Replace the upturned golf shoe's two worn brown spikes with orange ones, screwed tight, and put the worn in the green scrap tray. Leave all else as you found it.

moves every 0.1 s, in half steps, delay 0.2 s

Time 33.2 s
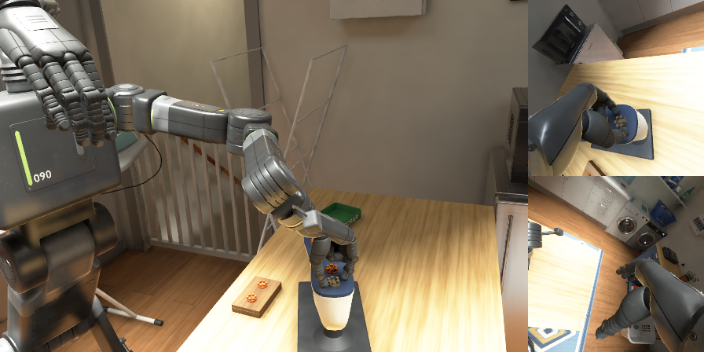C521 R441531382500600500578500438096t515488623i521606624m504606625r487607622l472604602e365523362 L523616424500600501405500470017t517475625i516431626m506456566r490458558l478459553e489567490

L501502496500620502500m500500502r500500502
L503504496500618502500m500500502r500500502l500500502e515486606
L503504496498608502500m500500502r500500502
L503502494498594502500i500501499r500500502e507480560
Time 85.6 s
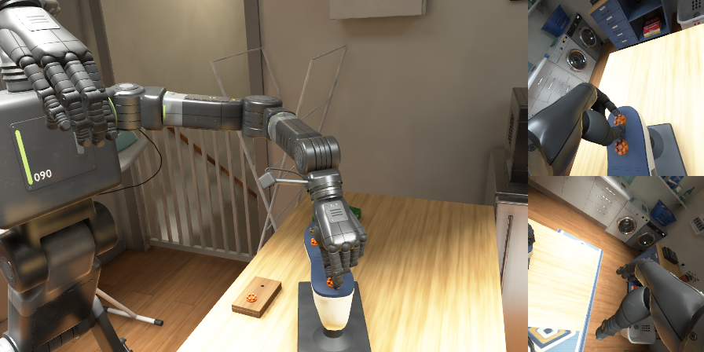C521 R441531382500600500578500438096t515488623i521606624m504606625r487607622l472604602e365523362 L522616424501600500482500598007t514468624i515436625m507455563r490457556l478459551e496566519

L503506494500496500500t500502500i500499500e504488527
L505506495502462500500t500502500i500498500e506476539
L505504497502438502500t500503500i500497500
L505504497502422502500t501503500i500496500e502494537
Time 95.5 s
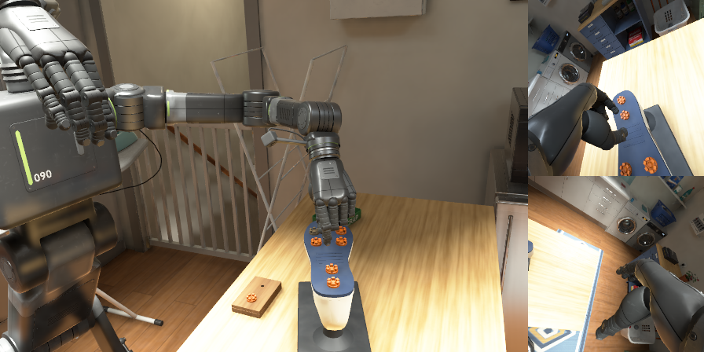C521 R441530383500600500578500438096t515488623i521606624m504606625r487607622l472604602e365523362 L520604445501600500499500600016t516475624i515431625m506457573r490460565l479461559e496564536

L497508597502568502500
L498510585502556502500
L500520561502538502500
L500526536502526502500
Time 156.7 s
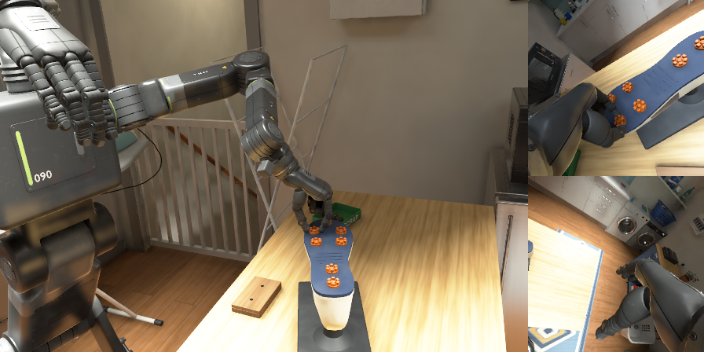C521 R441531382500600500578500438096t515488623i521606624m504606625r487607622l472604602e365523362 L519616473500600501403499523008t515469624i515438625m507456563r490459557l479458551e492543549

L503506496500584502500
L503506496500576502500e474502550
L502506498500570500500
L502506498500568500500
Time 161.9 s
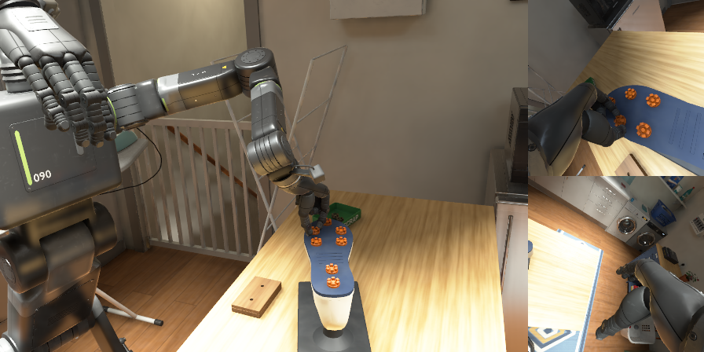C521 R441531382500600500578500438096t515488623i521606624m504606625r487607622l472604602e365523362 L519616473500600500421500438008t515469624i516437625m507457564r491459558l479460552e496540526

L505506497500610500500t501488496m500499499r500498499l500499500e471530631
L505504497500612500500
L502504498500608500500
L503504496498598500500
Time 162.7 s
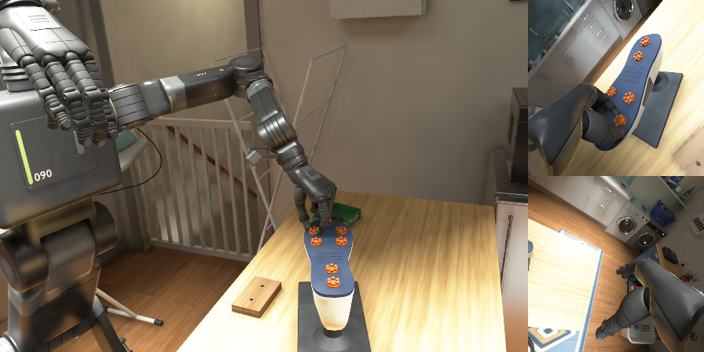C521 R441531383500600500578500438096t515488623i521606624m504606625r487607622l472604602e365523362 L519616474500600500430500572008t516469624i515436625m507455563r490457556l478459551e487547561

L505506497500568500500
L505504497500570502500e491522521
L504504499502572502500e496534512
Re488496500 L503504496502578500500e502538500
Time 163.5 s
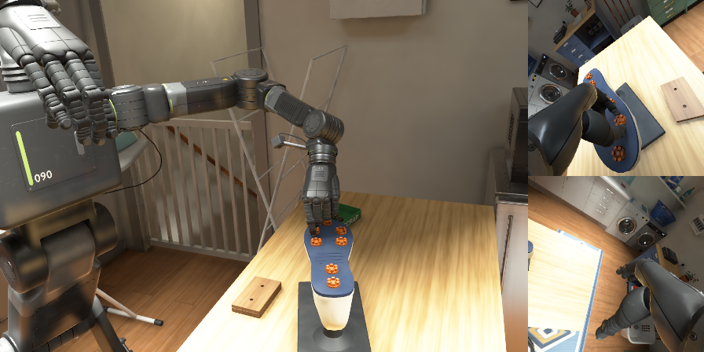C521 R441530383500600500578500438096t515488623i521606624m504606625r487607622l472604602e366524362 L519616473500600500529500596008t516469624i516436625m507455563r490457556l478459551e490555557

L502504498502510500500t500501500i500499500
L502504498502472500500t499502500i500498500
L502502498500436500500
L504502499500418500500
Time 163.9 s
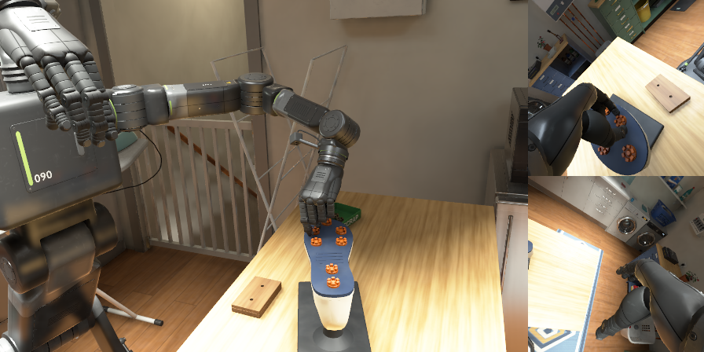C521 R441531382500600500578500438096t515488623i521606624m504606625r487607622l472604602e366524362 L519616473500600500551500586011t517471624i515435625m507455563r490457556l478459551e493557549

L504502499500416500500
L503502496500422500500e467484566
L503502494500424500500
L503502496500424500500m500500501r500500501
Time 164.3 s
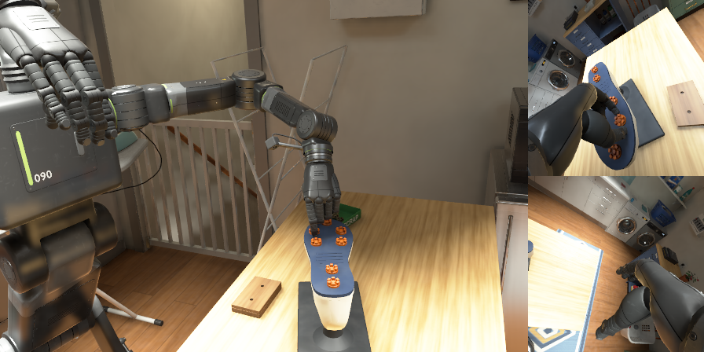C521 R441530383500600500578500438096t515488623i521606624m504606625r487607622l472604602e366524362 L519616474500600501500499600013t516472624i515433625m507455563r490457556l478459551e488555560

L501502496500424500500t500501500m500501505r500500503l500501504
L502502498500424500500m500501506r500500504
L503502496500418500500m500500502l500500503
L505502497500416500500t500501500m500500502r500500502l500500502
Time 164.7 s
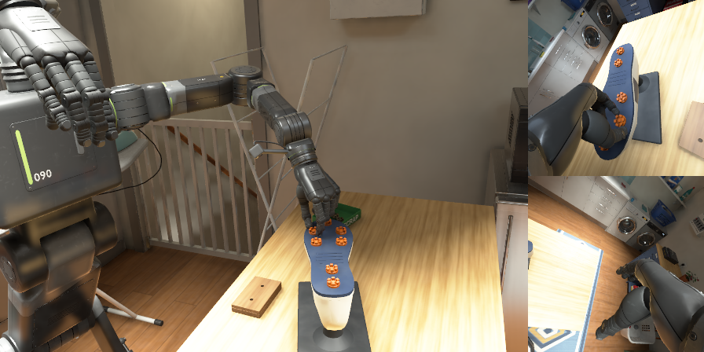C521 R441531382500600500578500438096t515488623i521606624m504606625r487607622l472604602e365523362 L518616474500600501449499586013t516473624i515433625m507456566r490457558l478460553e486553564

L505502495500406498500r500501501
L505502495500396498500l501501501e523498457
L505502495500390498500m500500502r500501501
L505502497502386500500i500499500m500501503r500500502l501500501e530492424
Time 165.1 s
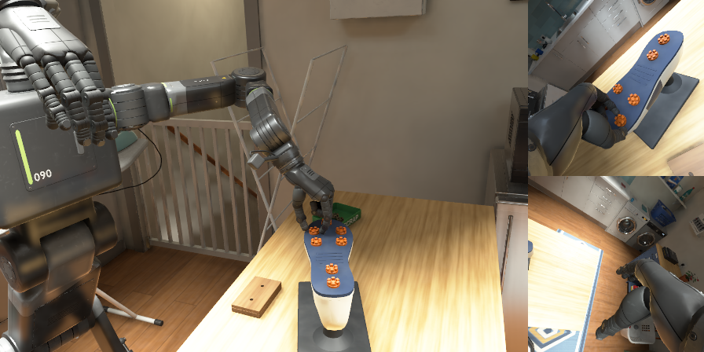C521 R441531382500600500578500438096t515488623i521606624m504606625r487607622l472604602e366523362 L519616474500600500409500541014t516473624i515433625m507456569r490457561l478460556e488554560

L502502498502388500500m500501503r500500502l500500502
L502502498502388500500t500501500m499500502r500500502
L500504498502386502500t499501500m499500502l500500502e515500421
Re488496500 L501506496504388503500m500500502r500501501e508476422
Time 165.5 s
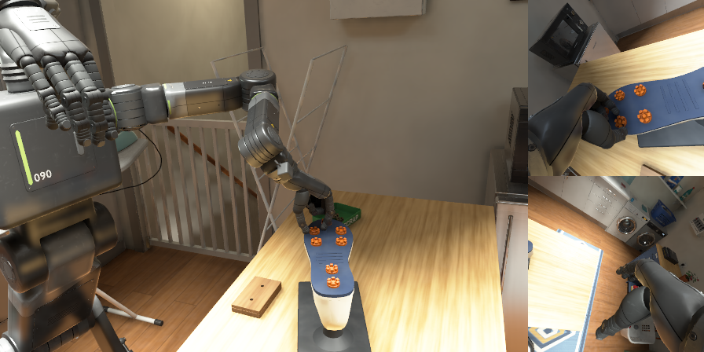C521 R441531382500600500578500438096t515488623i521606624m504606625r487607622l472604602e366524362 L519616473501600499406500465014t516474624i515432625m507457572r490458563l478460558e495554542

L501504496504388503500r500501501e502452425
Re484486499 L501502496502390502500t500499500m500499501r500502502l501501501e496440437
L503502496502406502500t500495500i500504500r500501502e493444452
L505504497502432500500e494460477
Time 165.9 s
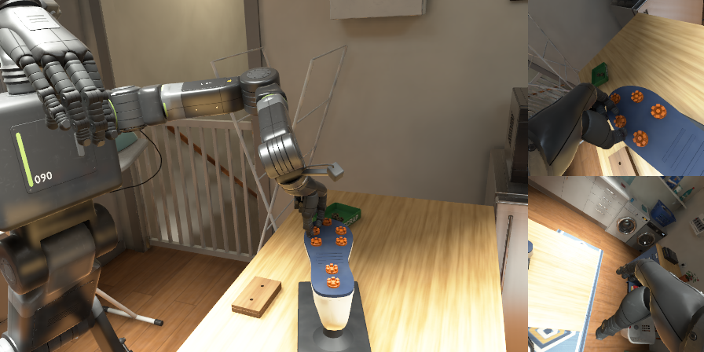C521 R441531382500600500578500438096t515488623i521606624m504606625r487607622l472604602e366524362 L519616473500600499459500409015t515474624i516432625m507457574r490459564l478460559e497551523

L504508499502462500500t500495500i500504500
L504504499500484500500t500501500
Lt501496499i500504499r500500499l500500499
L505504497t502491497i501508497m500500497r500500497l500500498
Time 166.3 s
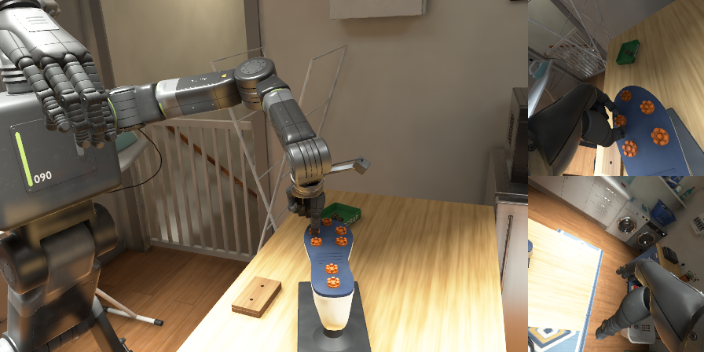C521 R441531382500600500578500438096t515488623i521606624m504606625r487607622l472604602e365524362 L519616473501600500500500400010t515471625i516435626m506456574r490460566l479461560e496545513

Lt502486496i502511496l501500497
L505504497500504502500i501510497m500500497r500500497
L505502497500518500500m500500497r500500497l501500497
L505502497500538500500t501489497m500500497r500500497
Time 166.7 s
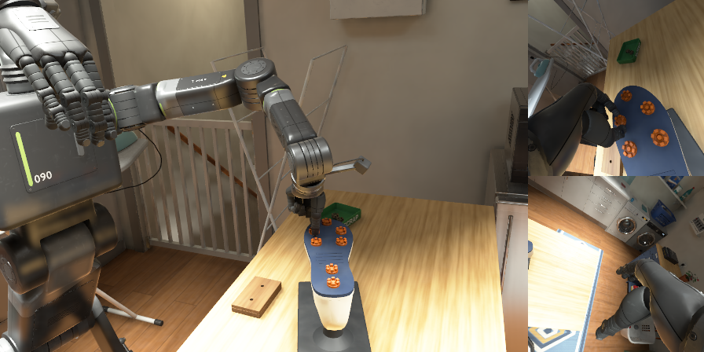C521 R441531382500600500578500438096t515488623i521606624m504606625r487607622l472604602e365524362 L519616473500600500501500400008t515469624i516437624m506456571r490460563l479461558e496545513

L504504499500562500500m500500497r500500497l500500497
L504504499500582500500i502511497m500500497r500500497e499466559
L504504499500596500500
L504504499500602500500i502510497m500500497r500499498l500499498
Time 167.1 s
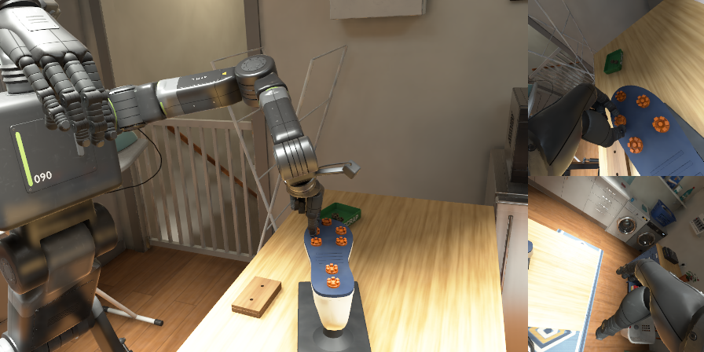C521 R441531382500600500578500438096t515488623i521606624m504606625r487607622l472604602e365524362 L519616473500600500469500405007t515469624i515437625m506456568r490460560l479461554e496544516

L505504497500604500500
L503504496500606500500e490504614
L503504496500608500500m500499498r499499499l500499499
L503504496500608500500e475526632
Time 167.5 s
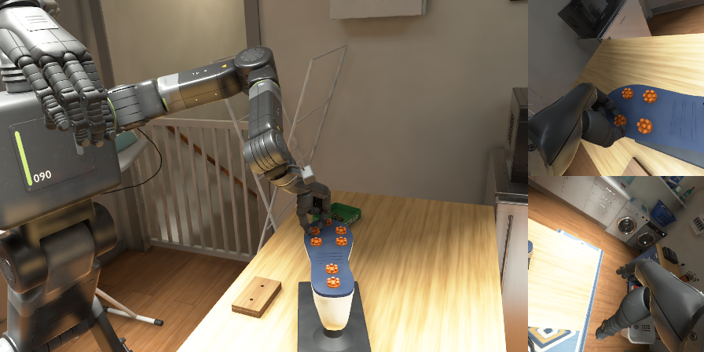C521 R441531382500600500578500438096t515488623i521606624m504606625r487607622l472604602e365523362 L519616473500600500414500449007t515469624i516438625m506456565r491459557l479460552e496540528

L503504496500606500500
L502504498500604500500r500498499l500499499
L502504498500602500500
L503504496500596500500
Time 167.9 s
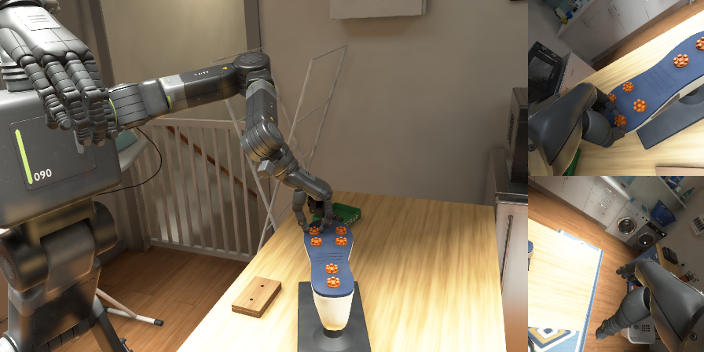C521 R441531383500600500578500438096t515488623i521606624m504606625r487607622l472604602e365523362 L519616473500600500402500522008t515469624i516438625m506455563r490458557l478459552e492544549

L503504496500584502500
L502504498500574502500
L502504498500568500500
L502504498500568500500
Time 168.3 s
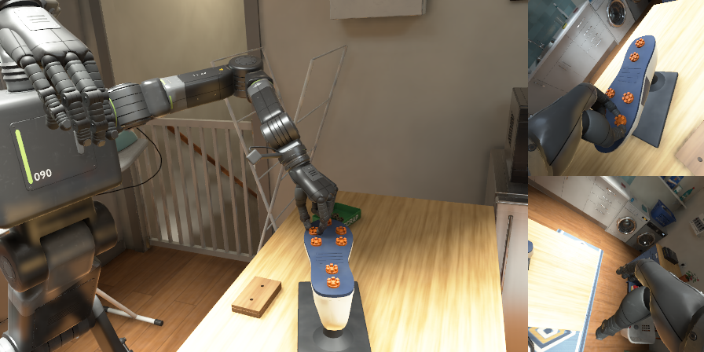C521 R441531382500600500578500438096t515488623i521606624m504606625r487607622l472604602e365523362 L519616473500600501435499576008t515469624i516437625m507455563r490457556l478459551e487547561

L502504498500568500500e488524524
L502504498500568500500
Re486494500 L502504498500574500500e497538508
Re488492500 L503504496500582500500e505542495
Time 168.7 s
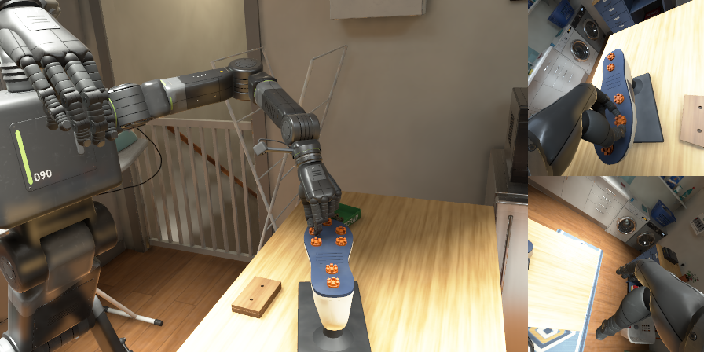C521 R441531382500600500578500438096t515488623i521606624m504606625r487607622l472604602e365523362 L519616473500600500477500597008t515469624i516437625m507455563r490457556l478459551e487549562

L503504496500584500500t500493498i501507498
L503504496500570500500t500498500i500502500
L503504496502546500500t500501500i500499500
L502504498502508500500t500501500i500498500
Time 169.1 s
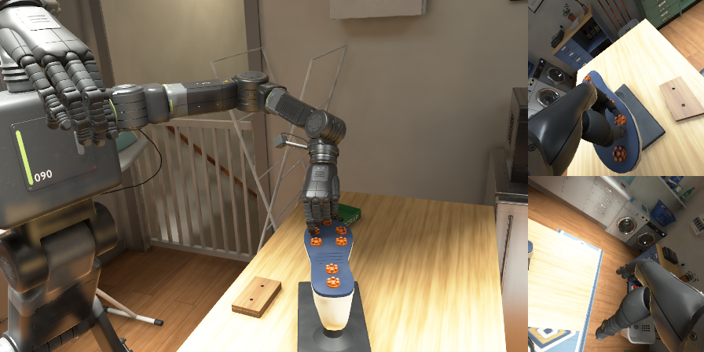C521 R441531382500600500578500438096t515488623i521606624m504606625r487607622l472604602e365524362 L519616473500600500531500595008t516469624i516437625m507455563r490457556l478459551e490556557

L504502499502474500500t499502500i500498500
L504502499500442500500
L504502499500422498500t500501500
L502502498500418500500
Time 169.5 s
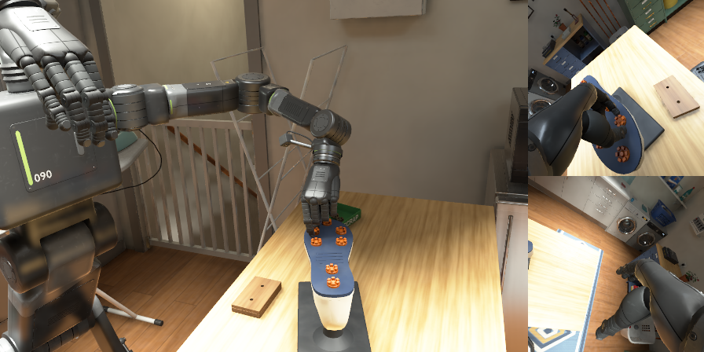C521 R441531382500600500578500438096t515488623i521606624m504606625r487607622l472604602e365524362 L519616474500600500530500595011t515471624i516435625m506455563r490457556l478459551e491557554

L503502496500422500500
L503502494500424500500
L503502494500424500500
L503502496500426500500
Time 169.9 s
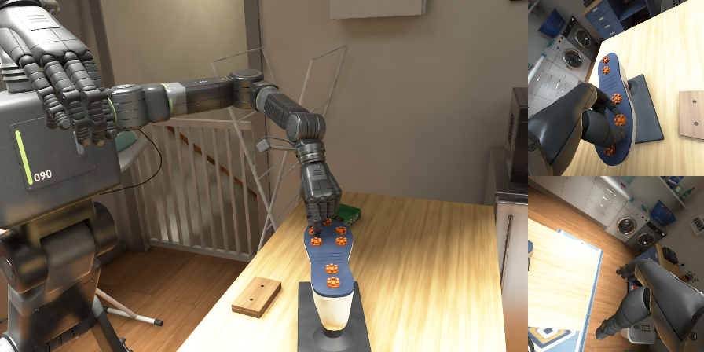C521 R441530383500600500578500438096t515488623i521606624m504606625r487607622l472604602e365524362 L519616474500600501475499597012t515472624i515434625m506455563r490457556l478459551e487555563

L503502496498434500500m500500501
L503500496498446498500t500501500m500501502r500501502l500501501
L505502497500464498500t500502500m500501505
L505502497i500499500m500500506r500502506l500501504
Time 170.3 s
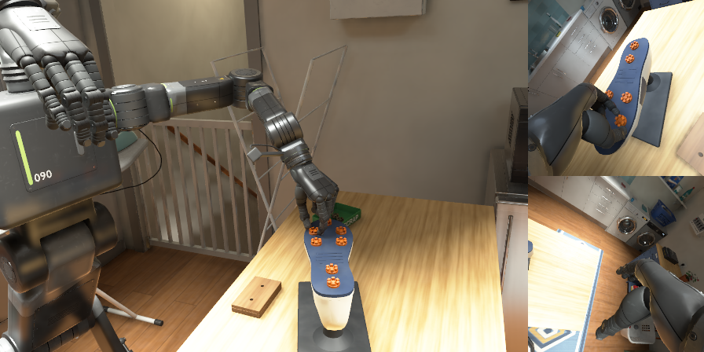C521 R441531382500600500578500438096t515488623i521606624m504606625r487607622l472604602e366524362 L519616474500600500433500574012t515472624i515434625m506455563r490457556l478459551e486555564

Lm500502505r500501504
Lm500502504r500503504l501501506
Lm500501504r500502503
Lm500499504r500501503l501501504
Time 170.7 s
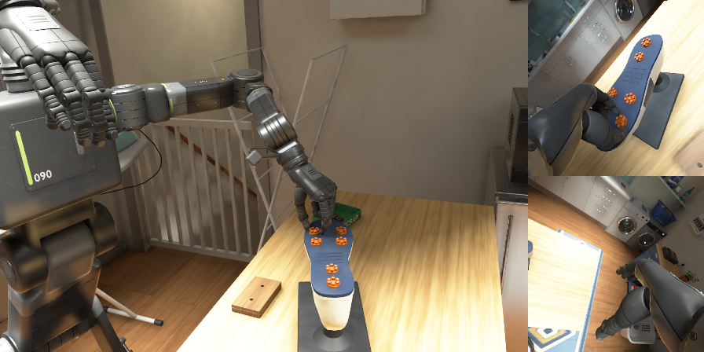C521 R441531382500600500578500438096t515488623i521606624m504606625r487607622l472604602e366524362 L519616473501600500425501567014t515474624i516433625m507457570r490459561l478460555e487555563

Lm500499502
L500502498m500499501r500499501
Lr500499501
Lr500499501
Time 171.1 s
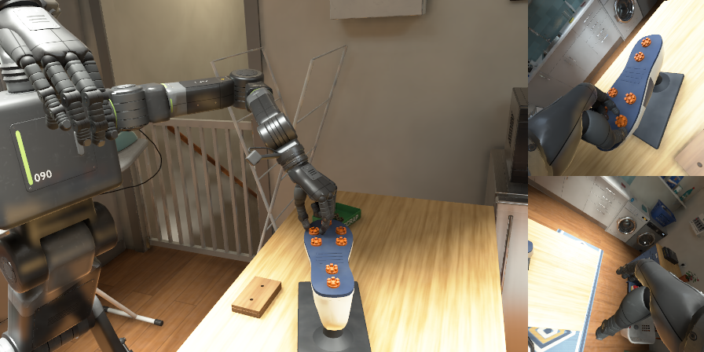C521 R441531382500600500578500438096t515488623i521606624m504606625r487607622l472604602e366524362 L519616474501600500425501567014t515474624i516433625m507457574r490461565l479461559e487555563

hold
hold
L503504496500508502500
L503504496500518502500
L502510498500522500500
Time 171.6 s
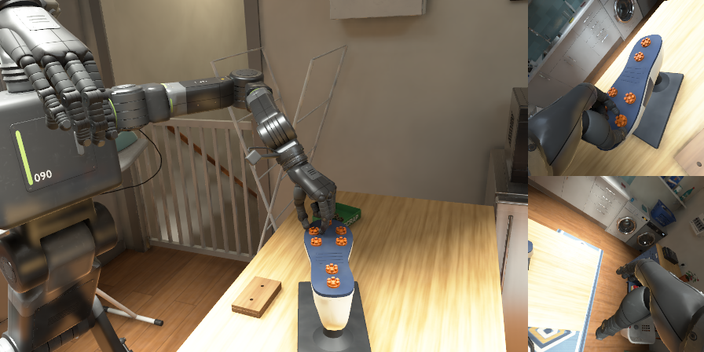C521 R441531382500600500578500438096t515488623i521606624m504606625r487607622l472604602e365524362 L519616474501600500426500567014t515474624i516433625m507457574r490460566l479461560e486555563

L502514498500520500500
L502512498502512500500
L502512498502506500500i499499500
Lt498501500
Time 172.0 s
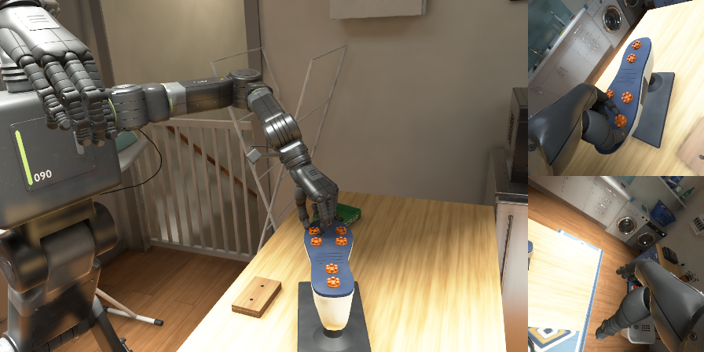C521 R441531382500600500578500438096t515488623i521606624m504606625r487607622l472604602e366524362 L519616474501600499436501577014t516474624i515433625m507457574r490460566l479461560e486555564

Lt498501501
Lt499499501i500501501
Lt499496500i500503500
Lt499495500i500505500
Lt499494500i501506500
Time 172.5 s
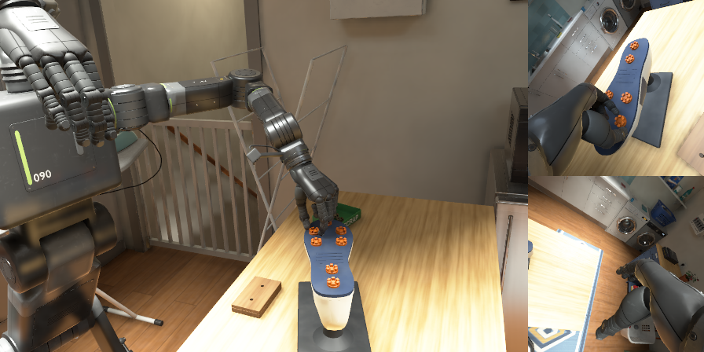C521 R441531382500600500578500438096t515488623i521606624m504606625r487607622l472604602e366524362 L519616473501600500437501578014t516473625i515433626m507457574r490460566l479461560e486555564

Li500505500
Lt499493499i500500499
Lt499492499i500500499
hold
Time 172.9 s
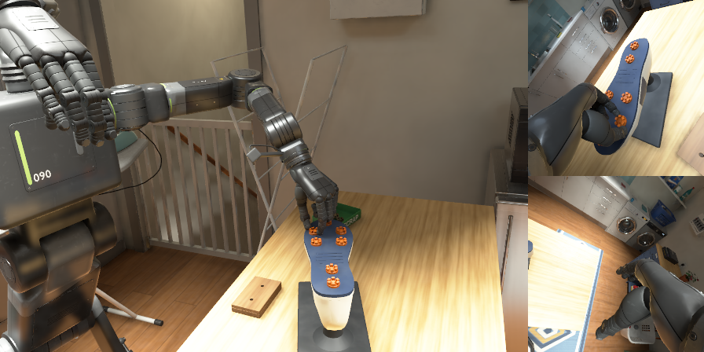C521 R441531382500600500578500438096t515488623i521606624m504606625r487607622l472604602e366524362 L519616473500600500437500578010t516471625i515436626m507457574r490460566l479461560e486555564

Lt500497499
Lt501483494i502516495m500500499r500500499l500500499
Lt503469486i506530487m500500497r500500497l500500497
Lt505459479i508538480l501500497
L502512498500502500500m500500497r500500497
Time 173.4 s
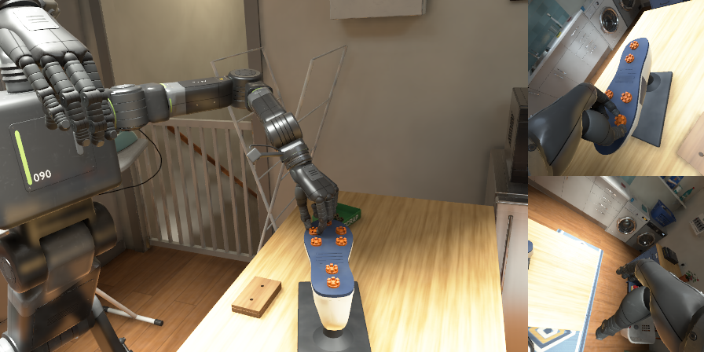C521 R441531382500600500578500438096t515488623i521606624m504606625r487607622l472604602e366524362 L519616474500600500437500578006t516468624i515437625m507456573r490460565l479461559e486555564

L502512498500510500500m500500497r500500497l501499497
L503512496500522500500t504461480m500500497
L503512496500542500500m500500497r500500497l500500498
L503512496500556500500m500500497r500500497l500500498
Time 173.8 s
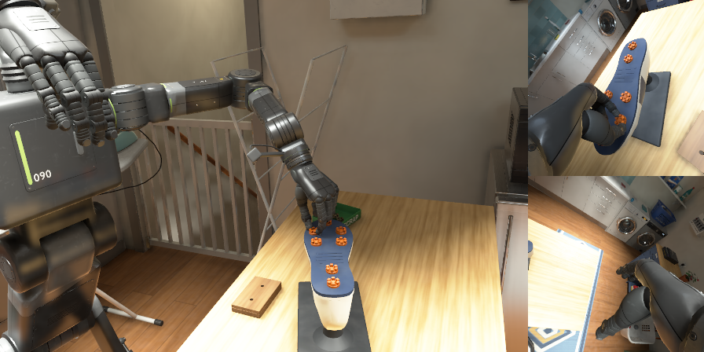C521 R441531382500600500578500438096t515488623i521606624m504606625r487607622l472604602e366524362 L519616474500600500441500580004t517467624i515438625m507456569r490460561l479461555e486555564

L503512496500552500500
L503512496500540500500m500500497r500499498l500499498
L501512496502522500500
hold
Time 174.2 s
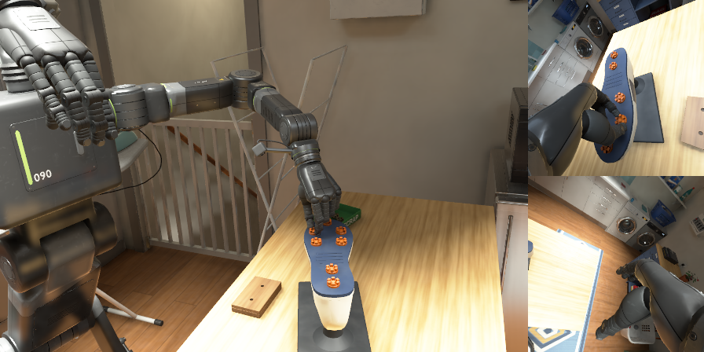C521 R441531383500600500578500438096t515488623i521606624m504606625r487607622l472604602e366524362 L519616474500600499470501595004t518467624i515438625m507456566r491460558l479460553e486556564

Lt500462480m500499498r499499499l500499499
L501510496500502500500
hold
Lr500498499
hold
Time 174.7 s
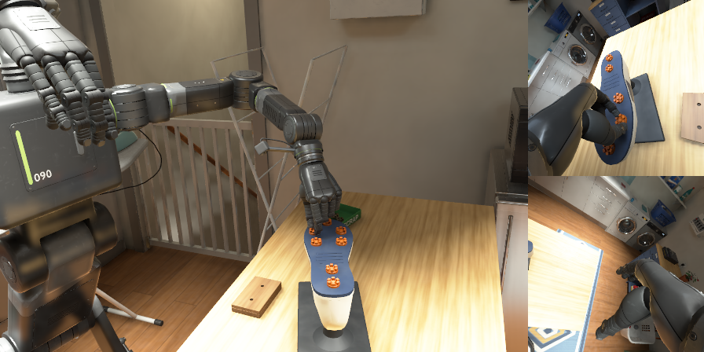C521 R441531382500600500578500438096t515488623i521606624m504606625r487607622l472604602e366524362 L519616474501600500476500597005t519467624i515438625m507455563r490458557l478459551e486556564

L501512496502502502500
L501512496502506502500
L501512496502508500500
L499512496502508500500
L499512496502508500500t499462480
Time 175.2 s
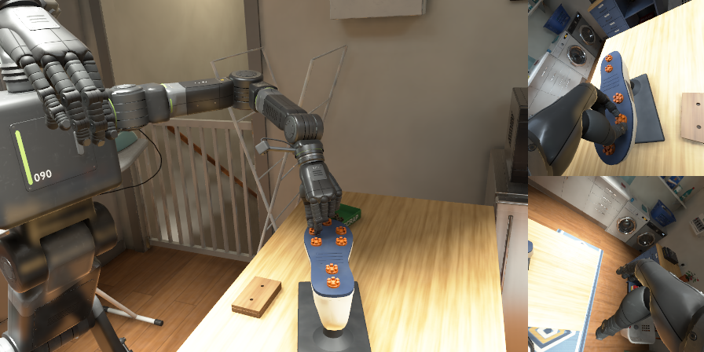C521 R441531382500600500578500438096t515488623i521606624m504606625r487607622l472604602e366524362 L519616474500600500477500597005t519467624i515438625m507455563r490457556l478459551e486556564

L501512496500508502500
L501512496500510502500
L501512496502510500500
L499512496502508500500
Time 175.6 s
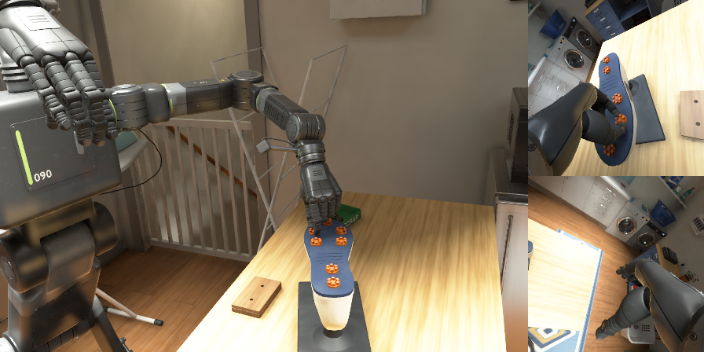C521 R441531382500600500578500438096t515488623i521606624m504606625r487607622l472604602e366524362 L519616474500600499482501598005t519467624i515438625m507455563r490457556l478459551e486556563

L499512496502508500500t498462481i508536480
L499512496502510500500
L499512496502510500500
L501512496502508502500
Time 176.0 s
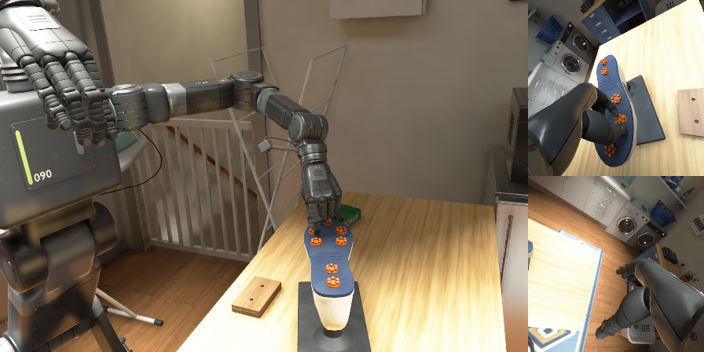C521 R441531382500600500578500438096t515488623i521606624m504606625r487607622l472604602e366524362 L519616474500600500487501599005t519467624i515438625m507455563r490457556l478459551e487557563

L501512496500508502500
L499512496500510500500
L499512496502510500500t497462480
L499512496502510500500i508537479
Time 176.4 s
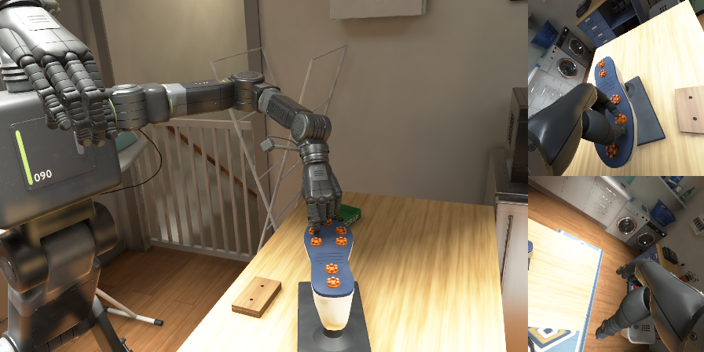C521 R441531382500600500578500438096t515488623i521606624m504606625r487607622l472604602e366524362 L519616474500600499492501600005t519467624i515438625m507455563r490457556l478459551e487557562

L499512496502510500500
L499512496502510500500
L499512496502510502500
L498512498500510502500
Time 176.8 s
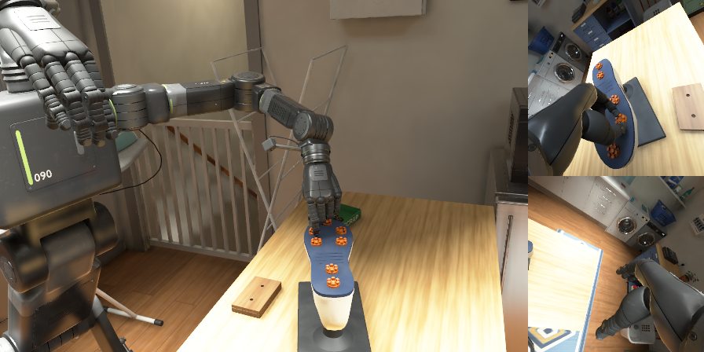C521 R441531382500600500578500438096t515488623i521606624m504606625r487607622l472604602e366524362 L519616474501600500498500600005t519467624i515438625m507455563r490457556l478459551e487557561

L498512498500508500500t496462481i507537479
L499512496502508500500
L499512496502510500500
L501512496502510502500
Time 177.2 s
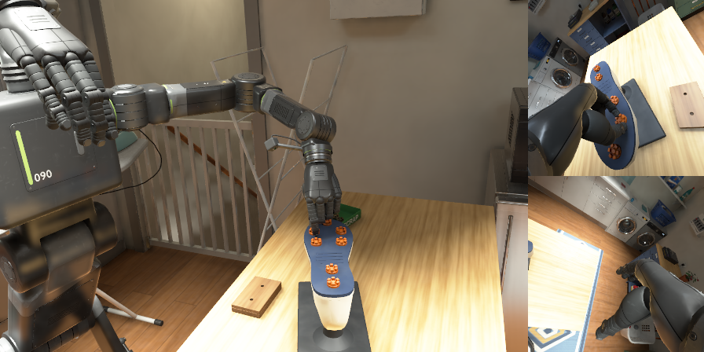C521 R441531382500600500578500438096t515488623i521606624m504606625r487607622l472604602e366524362 L519616474500600499503501600005t519466624i515438625m507455563r490457556l478459551e488557561

L500512498502510500500
L500512498502508500500
hold
hold
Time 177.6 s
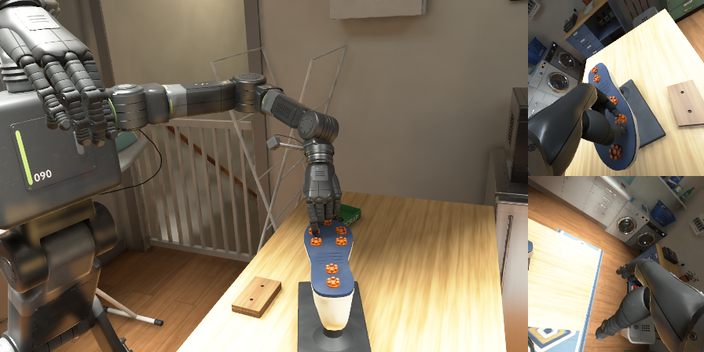C521 R441531382500600500578500438096t515488623i521606624m504606625r487607622l472604602e365524362 L519616474500600500509500600005t518466624i515438625m507455563r490457556l478459551e488558560

L499508496500494500500t498471488i506530486
L499506496500484500500t498490497i502511497
L500504498502480502500t501500500i500499500
L500502498500480502500t501500500i500499500
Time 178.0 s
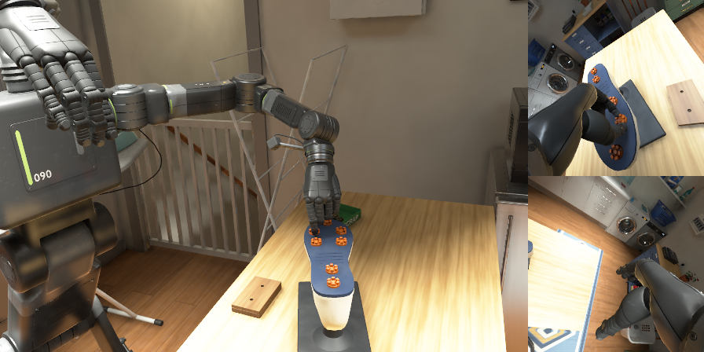C521 R441531382500600500578500438096t515488623i521606624m504606625r487607622l472604602e366524362 L519616474501600500508500600005t518467624i515438625m507455563r490457556l478459551e488558560

L501500496500486500500t502501500i500499500e482486534
L501498496500492500500t502501499i500499499
L503482496t502506499i500495499m500500502r500501501l500501501
L502462498502496500500t500504499i500496500m500501504r500501502l500502502
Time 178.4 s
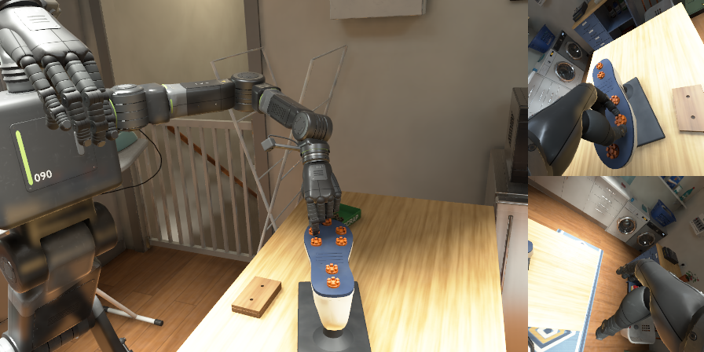C521 R441531382500600500578500438096t515488623i521606624m504606625r487607622l472604602e366524362 L519616474500600500495500600009t516470625i515435625m507455563r490457556l478459551e487557562

L506436501502486500500t498509500i500491501m499501506r500502506l501502505
L508420503500472500500t498511501i500488501m499500506r500501504
L515412510500458500500t498513501i500487501m500500506
L519410517500450500500i500492500m500500505r500500502l500500502
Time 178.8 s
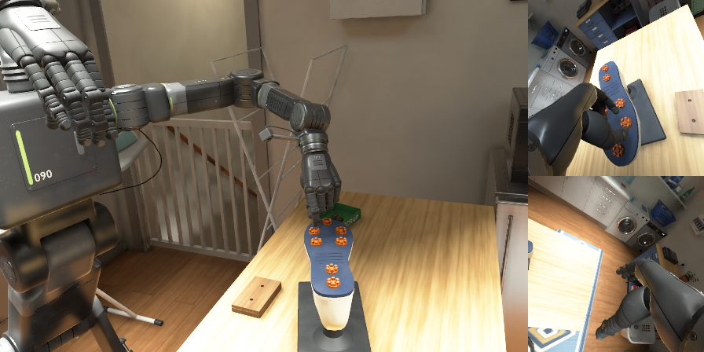C521 R441531382500600500578500438096t515488623i521606624m504606625r487607622l472604602e365523362 L519608474500600500490500599018t517476624i515430625m507456567r490458559l478461553e487554563

L523426522500458500500i500498500
L521446520500472500500r500500502l500500502
L515474510m500500501r500500502
L508492501r500500502l500500502
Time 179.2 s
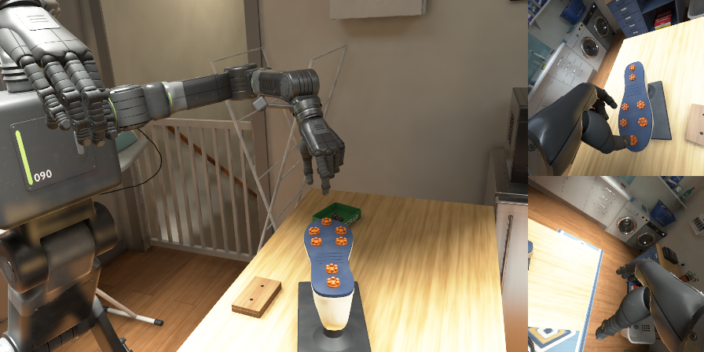C521 R441531382500600500578500438096t515488623i521606624m504606625r487607622l472604602e365523362 L522591478500600499461501592036t515488625i515418626m506456573r490459562l479461557e484551567

L503502496502500500500r500500502
hold
Lr500501501
hold
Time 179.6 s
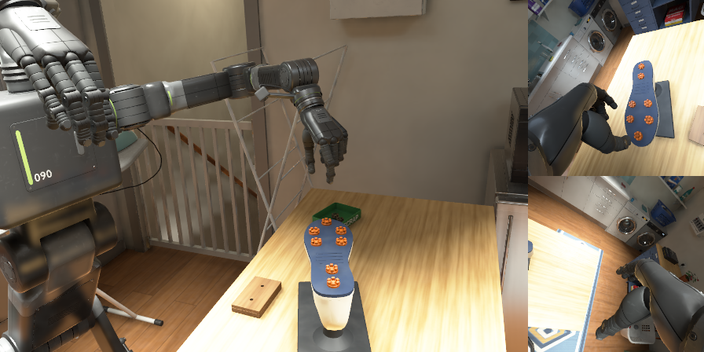C521 R441531382500600500578500438096t515488623i521606624m504606625r487607622l472604602e366524362 L524587480500600500456500590036t515489625i515419626m506456574r490459565l478461559e484550568

hold
hold
hold
hold
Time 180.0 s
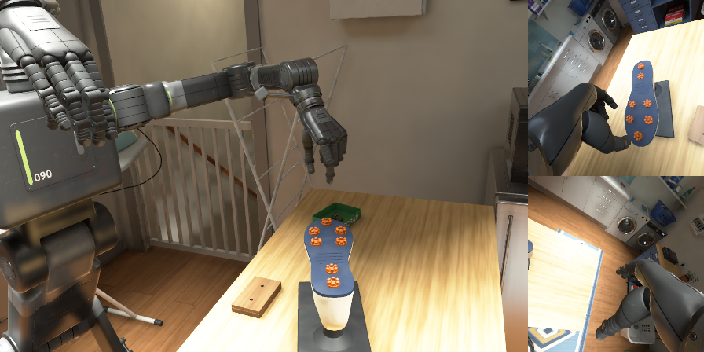C521 R441531382500600500578500438096t515488623i521606624m504606625r487607622l472604602e365524362 L523587479500600500456500590036t515489625i515419626m506456574r490460566l478461559e484550568

hold
hold
hold
hold
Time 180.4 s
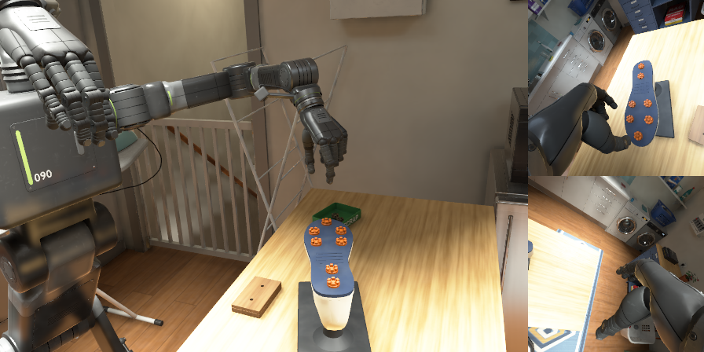C521 R441531382500600500578500438096t515488623i521606624m504606625r487607622l472604602e365524362 L523587479500600500456500590036t515489625i515419626m506456574r490460566l478461559e484550568

done
